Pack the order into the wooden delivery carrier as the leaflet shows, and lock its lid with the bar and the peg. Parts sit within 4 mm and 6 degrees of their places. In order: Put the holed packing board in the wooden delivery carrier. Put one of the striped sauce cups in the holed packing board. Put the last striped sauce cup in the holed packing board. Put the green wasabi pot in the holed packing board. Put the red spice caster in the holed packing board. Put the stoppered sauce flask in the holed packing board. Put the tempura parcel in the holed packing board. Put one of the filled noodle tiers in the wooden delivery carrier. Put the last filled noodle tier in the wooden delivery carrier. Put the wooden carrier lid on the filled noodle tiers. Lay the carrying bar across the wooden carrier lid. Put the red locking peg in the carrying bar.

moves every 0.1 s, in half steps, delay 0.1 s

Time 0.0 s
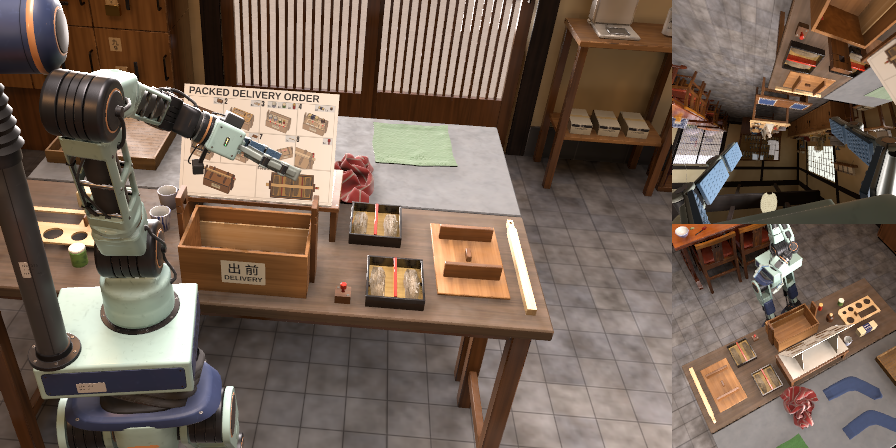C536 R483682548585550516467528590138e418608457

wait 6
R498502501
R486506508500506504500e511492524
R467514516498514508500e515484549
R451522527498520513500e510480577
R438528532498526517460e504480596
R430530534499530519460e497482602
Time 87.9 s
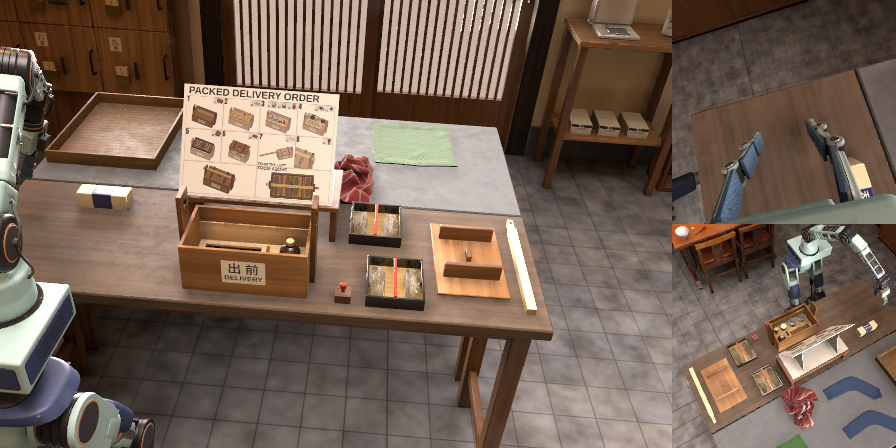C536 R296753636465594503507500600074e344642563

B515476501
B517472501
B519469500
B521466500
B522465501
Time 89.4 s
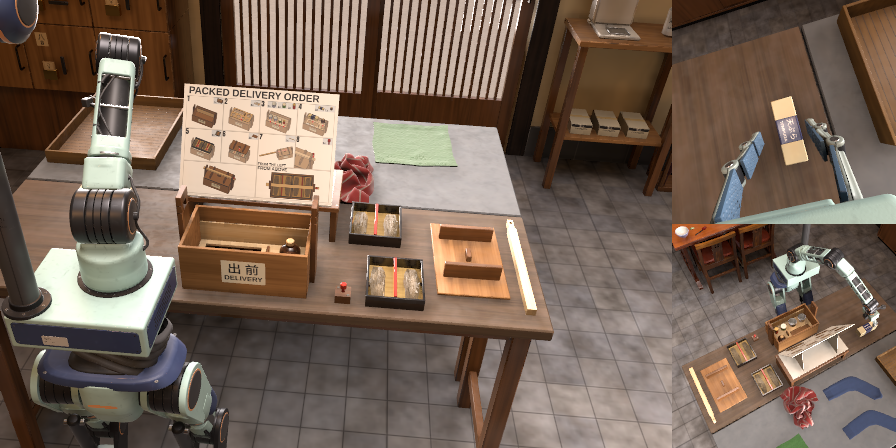C536 R343753661465594502507500600074e391642588

hold
hold
hold
hold
R500512500
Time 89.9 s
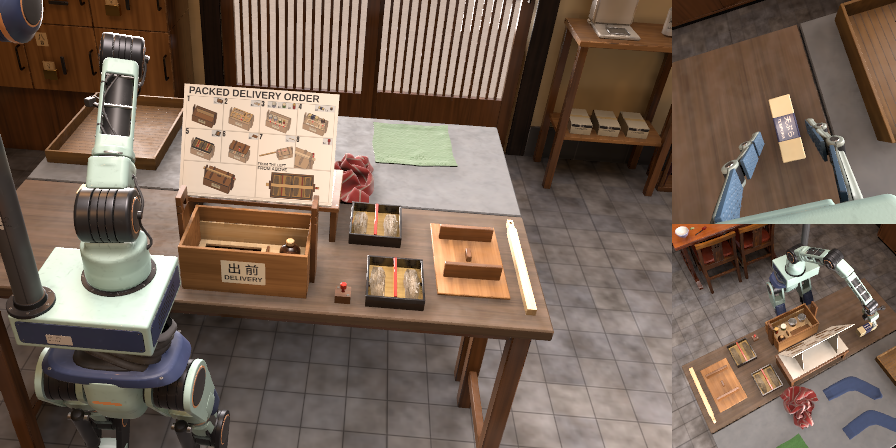C536 R344753661465594502507500600074e392642588

R497524499
R496524500
R496518500
R498510501
hold
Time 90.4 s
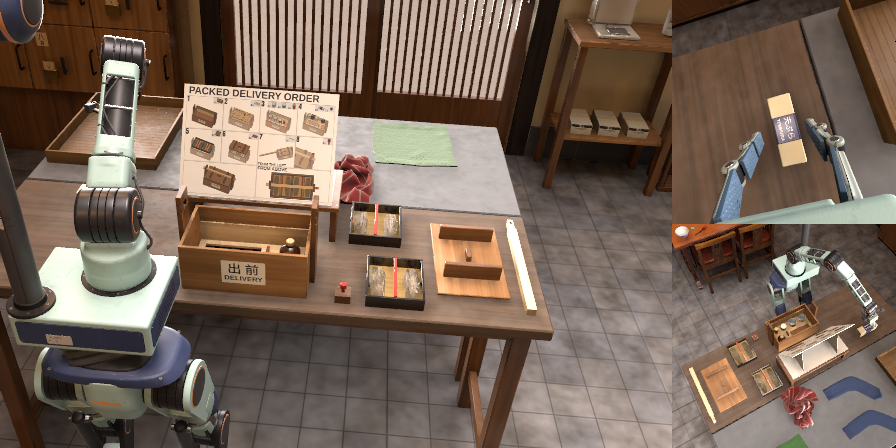C536 R343758661465594502507500600074e392644589

hold
hold
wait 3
R496522500
R491542500499502498500
R491550500
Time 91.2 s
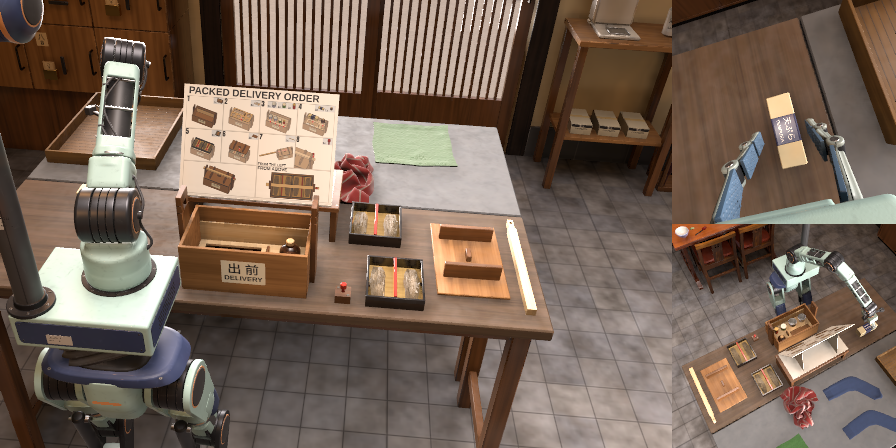C536 R343761661465594502507500600074e392645590

R492546502
R494540501
R494532501
R496522500
R497514499
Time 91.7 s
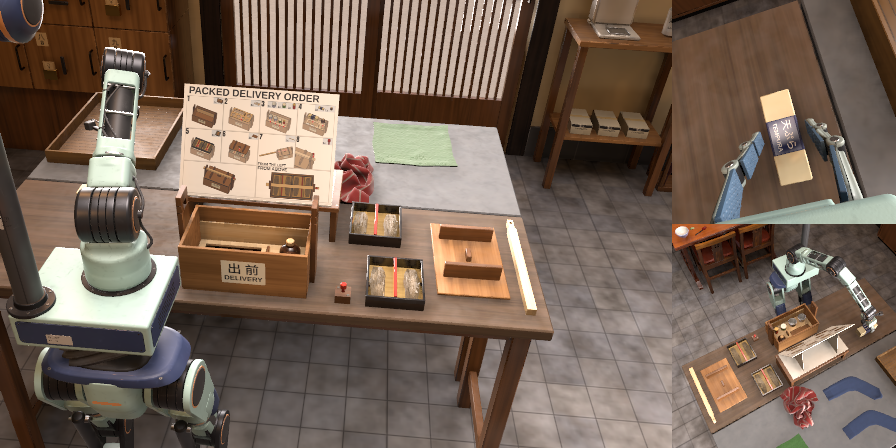C536 R341772661466594502508501600074e390652594

hold
hold
hold
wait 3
R500500500500500500460
R500500500500500500460
